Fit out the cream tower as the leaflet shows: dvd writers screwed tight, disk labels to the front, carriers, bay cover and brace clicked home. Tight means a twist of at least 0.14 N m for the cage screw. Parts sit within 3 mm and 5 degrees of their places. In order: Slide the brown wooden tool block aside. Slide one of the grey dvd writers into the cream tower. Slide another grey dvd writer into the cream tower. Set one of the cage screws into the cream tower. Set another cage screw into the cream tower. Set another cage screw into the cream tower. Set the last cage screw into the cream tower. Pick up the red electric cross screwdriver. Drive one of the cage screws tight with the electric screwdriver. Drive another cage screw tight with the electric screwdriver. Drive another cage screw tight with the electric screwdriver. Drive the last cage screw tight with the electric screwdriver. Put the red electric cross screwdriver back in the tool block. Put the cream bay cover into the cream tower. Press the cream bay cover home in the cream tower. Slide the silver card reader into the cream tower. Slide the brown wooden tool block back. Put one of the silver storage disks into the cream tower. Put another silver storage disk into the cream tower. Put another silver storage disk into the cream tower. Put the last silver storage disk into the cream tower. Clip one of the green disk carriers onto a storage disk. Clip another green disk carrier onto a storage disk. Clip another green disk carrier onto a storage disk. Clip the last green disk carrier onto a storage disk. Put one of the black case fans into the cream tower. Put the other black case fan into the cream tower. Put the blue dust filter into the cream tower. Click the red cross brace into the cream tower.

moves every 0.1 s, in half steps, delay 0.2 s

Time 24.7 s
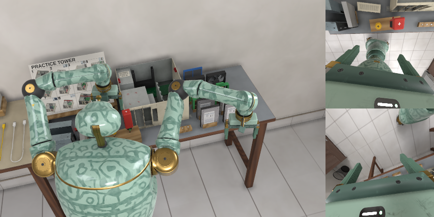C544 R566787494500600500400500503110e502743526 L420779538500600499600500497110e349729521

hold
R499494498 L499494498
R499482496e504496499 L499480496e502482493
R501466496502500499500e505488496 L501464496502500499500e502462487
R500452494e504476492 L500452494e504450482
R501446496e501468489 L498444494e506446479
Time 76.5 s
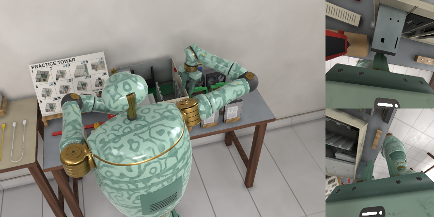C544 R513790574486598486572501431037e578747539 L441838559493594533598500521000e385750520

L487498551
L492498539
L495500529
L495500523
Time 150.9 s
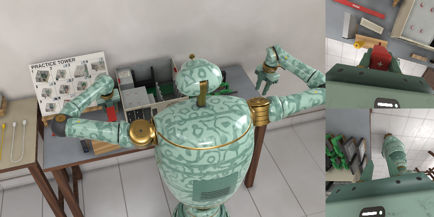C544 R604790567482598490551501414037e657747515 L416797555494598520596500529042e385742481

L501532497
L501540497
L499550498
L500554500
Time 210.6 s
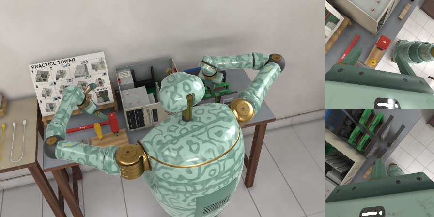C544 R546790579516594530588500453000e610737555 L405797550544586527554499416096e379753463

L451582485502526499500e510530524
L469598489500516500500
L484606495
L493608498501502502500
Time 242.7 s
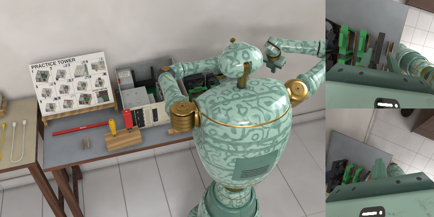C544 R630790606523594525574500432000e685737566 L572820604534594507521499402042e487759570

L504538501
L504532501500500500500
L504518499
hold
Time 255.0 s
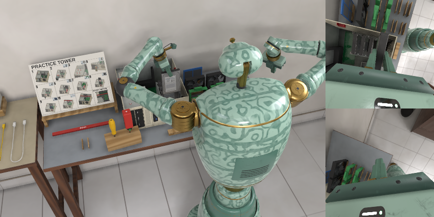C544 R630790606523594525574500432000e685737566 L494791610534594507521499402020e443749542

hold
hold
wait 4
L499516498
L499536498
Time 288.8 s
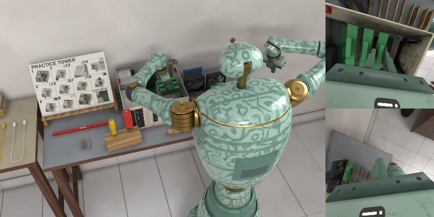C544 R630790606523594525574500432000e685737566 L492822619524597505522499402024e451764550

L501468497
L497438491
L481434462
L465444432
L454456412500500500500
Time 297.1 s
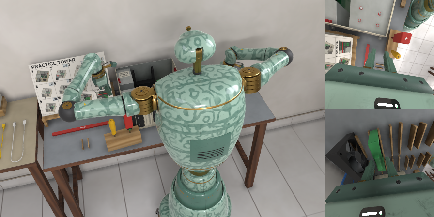C544 R567837639474596494523500403031e636762600 L415790579524597504521499402024e386748507

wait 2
R500472500
R499444498
R490426495
R478420490
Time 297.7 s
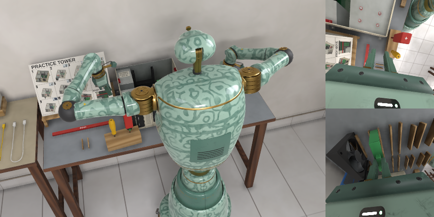C544 R566835639474596494522500403011e636761599 L415790579524597504521499402024e386748507

R461420484
R448422475
R441420473
R439422474
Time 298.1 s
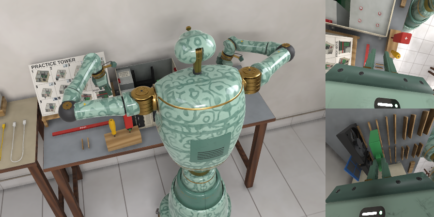C544 R562818637474596494522500403011e636755600 L415790579524597504521499402024e386748507

R436426473e462464532
R432430472
R427436470500502500500
R422444467
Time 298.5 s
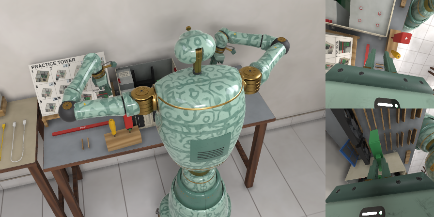C544 R550804632474596494522500402011e630749606 L415790579524597504521499402024e386748507

R417456464
R412468464498500501500
R408480463
R406488464
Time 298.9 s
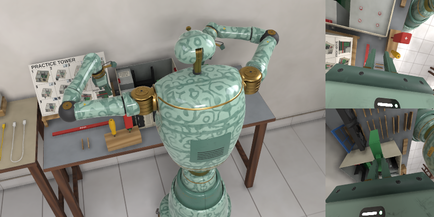C544 R531789624474597495521501402010e616743614 L415790579524597504521499402024e386748507

R407494461
R407498461
R410506463
R420516468
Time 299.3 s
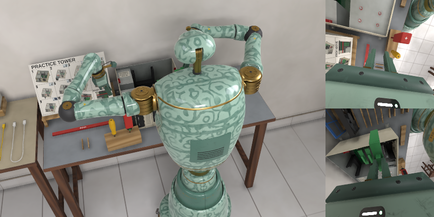C544 R513786618475597494521500402010e597741621 L415790579524597504521499402024e386748507

R449536479
R479548492501502502500
R497534499
R502512499500500500500
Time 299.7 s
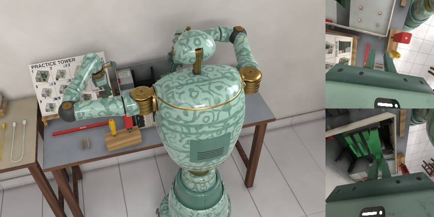C544 R494790610475597495521500402010e580743623 L415790579524597504521499402024e386748507

hold
hold
hold
hold
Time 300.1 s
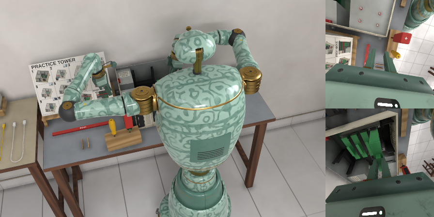C544 R493795610474596495521500402010e579746623 L415790579524597504521499402024e386748507

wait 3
R501508502
R499518503500498500500
R499520503
R499518503500498500500
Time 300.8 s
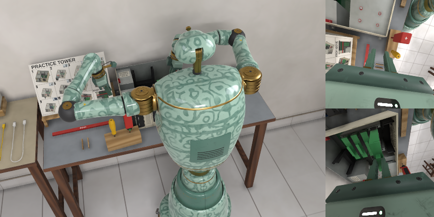C544 R493795610474597495521500402010e579746623 L415790579524597504521499402024e386748507

R500514500
R500512500
R500512500
R502510499
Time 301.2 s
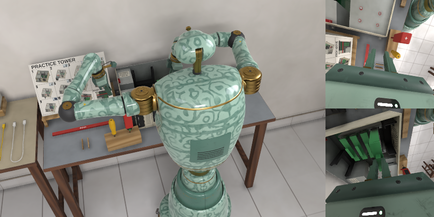C544 R493800610474597494522500402010e579749623 L415790579524597504521499402024e386748507

R501512497
hold
R500510500
hold
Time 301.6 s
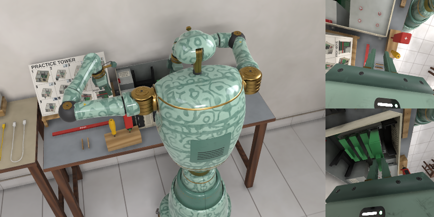C544 R493801610474596494522500402010e579749623 L415790579524597505521499402024e386748507

R500508500
R499490498
R499470498
R500456500
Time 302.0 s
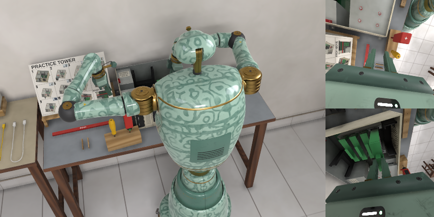C544 R493801611474596494522500402010e580749623 L415790579524597504521499402024e386748507

R502458499
R502474499
hold
hold
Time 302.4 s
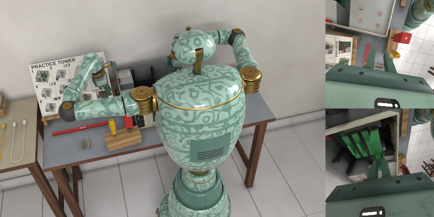C544 R493793610474597494522500402010e579745623 L415790579524597504521499402024e386749507

hold
hold
hold
hold
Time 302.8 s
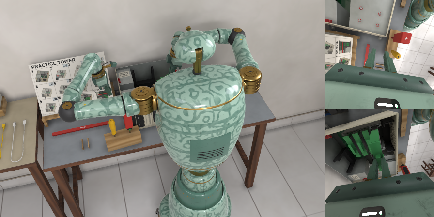C544 R493792611475597494522500402010e579744623 L415790579524597504521499402024e386749507

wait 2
R499512498
R500524500
R500528500
R502526499499500503500
R501522497
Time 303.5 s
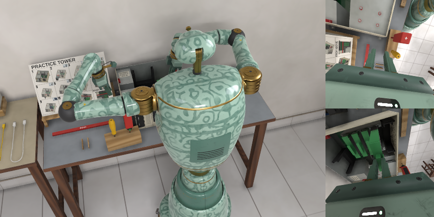C544 R493795611475597494522500402010e579746623 L415790579524597504521499402024e386748507

R500516500
R500514500
R500512500
R500508500
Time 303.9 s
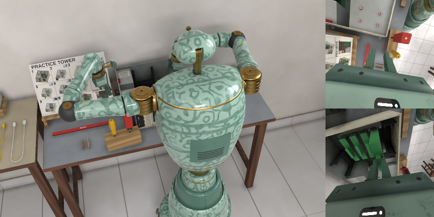C544 R493800611474596494522500402010e580749623 L415790579524597504521499402024e386748507

hold
hold
hold
R501508497
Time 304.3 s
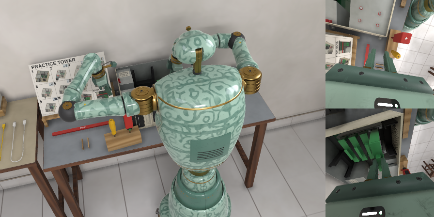C544 R493802611474596494522500402010e580750623 L415790579524597504521499402024e386748507

R501518497
R501534497e500512500
R501548497
R501552497
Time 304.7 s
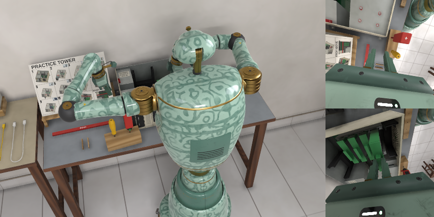C544 R493805610474596494522500403010e580752623 L415790579524597504521499402024e386748507

R502552499
R500554500
R499498503500500500500
hold
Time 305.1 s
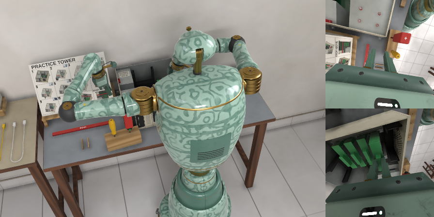C544 R493813610472596494522501403010e580756623 L416789579524597505521500402024e386748507

hold
hold
hold
hold
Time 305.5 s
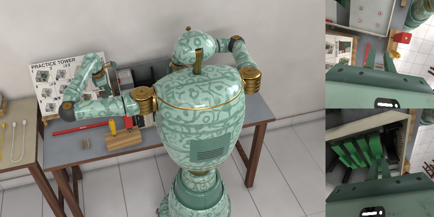C544 R493812610473596494522500402010e580756623 L415790579524597504521499402024e386749507

R502486499
R502482499
R502492499
R502508499501500502500
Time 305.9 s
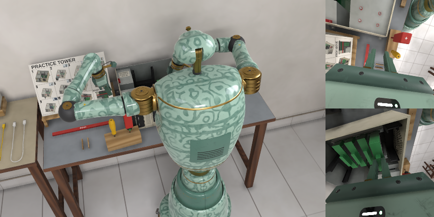C544 R493811610473596494522500402010e580755623 L415790579524597504521499402024e386749507

R502514499
R502516499
R499516498
R499514498
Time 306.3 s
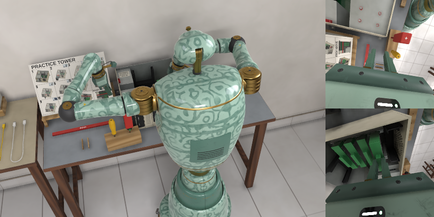C544 R493813610472596494522501402010e581756623 L415790579524597504521499402024e386749507

R502508499
hold
hold
R501502502497500499500
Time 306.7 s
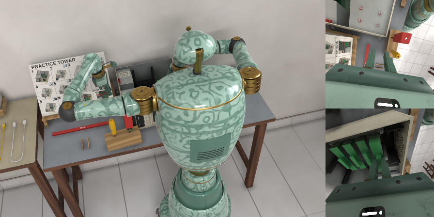C544 R493814610472596495522501402010e581758623 L415790579524597505521499402024e386749507

R499498503493500498500
R499494504493500498500
R501490502
R500488500500500500500
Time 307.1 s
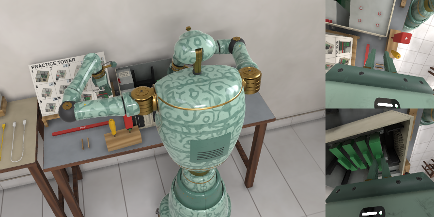C544 R493814611473596491522497403010e581758623 L415790579524597504521499402024e386749507

R501484502
hold
R500496500
R501500496505500503500
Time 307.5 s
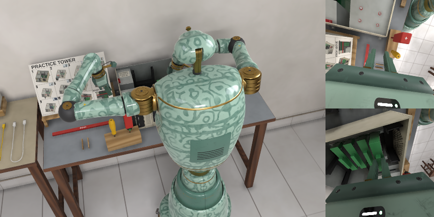C544 R493813611473596490522496403010e580757623 L415790579524597505521499402024e386749507

R502502493509500503500
R503506495
R502512499
R500516500500500500500
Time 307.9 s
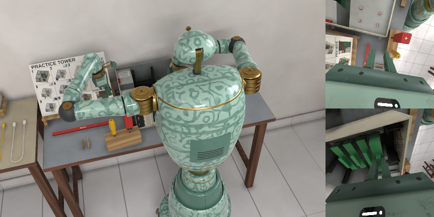C544 R493814610472596495522501402010e581757623 L415790579524597504521499402024e386749507

R500518500
R500518500
hold
hold
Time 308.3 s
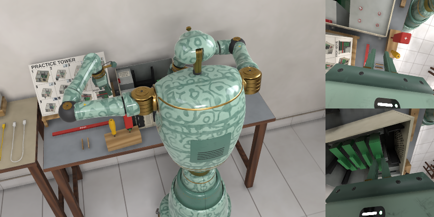C544 R493815610472596495522501402010e581758623 L416790579524597505521499402024e386749507

hold
R500514500
R500518500
R500520500
R499520498501500497500
